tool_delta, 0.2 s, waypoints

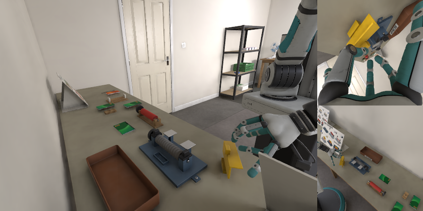R 244 297 404, -73 59 34, -49 -81 34, 25, tips 0 -20 146, 112 -36 129, 12 17 146, -12 16 147, -113 -36 129. Base. Camera 421, -2 36 93, 100 6 0

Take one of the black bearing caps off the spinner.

R511523513515495507501i499499501m500500500r500500500l500500500 B500500500
